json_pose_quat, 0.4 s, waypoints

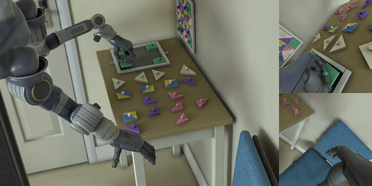R 342 -318 92, 0 0 -100, 100 0 0, 96, tips 15 -12 123, 21 106 124, 4 106 125, -13 107 122, -28 104 102. L 457 441 32, 4 -2 -100, -89 45 -5, 3, tips 17 -33 106, 18 -59 108, 7 -44 70, -10 -41 62, -21 -39 56. Base. Camera 226 -1346 1001, 13 83 -54, 97 -21 -9
{"right": {"position": [0.342, -0.318, 0.092], "rotation": [0.000, -0.707, -0.707, 0.001], "gripper": 0.096, "thumb": [0.015, -0.012, 0.123], "index": [0.021, 0.106, 0.124], "middle": [0.004, 0.106, 0.125], "ring": [-0.013, 0.107, 0.122], "little": [-0.028, 0.104, 0.102]}, "left": {"position": [0.457, 0.441, 0.032], "rotation": [0.011, -0.522, 0.852, -0.020], "gripper": 0.003, "thumb": [0.017, -0.033, 0.106], "index": [0.018, -0.059, 0.108], "middle": [0.007, -0.044, 0.070], "ring": [-0.010, -0.041, 0.062], "little": [-0.021, -0.039, 0.056]}, "base": [0.000, 0.000, 0.000]}

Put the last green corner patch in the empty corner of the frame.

{"left": {"position": [0.457, 0.440, 0.028], "rotation": [0.011, -0.530, 0.848, -0.020], "gripper": 0.002, "thumb": [0.017, -0.033, 0.105], "index": [0.018, -0.057, 0.107], "middle": [0.007, -0.043, 0.071]}}
